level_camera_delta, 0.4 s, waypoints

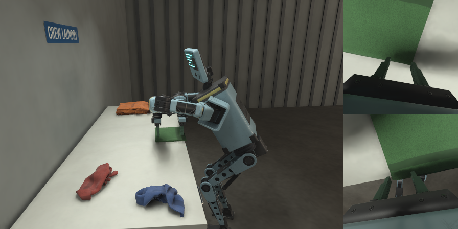R 60 627 1600, 0 100 -1, -6 1 100, 54. L -112 628 1594, 0 100 0, 7 0 -100, 54. Base. Camera 1489, -1 29 96, 100 2 0

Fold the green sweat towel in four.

R503527499500500500497 L504528496501500500497 B500500500
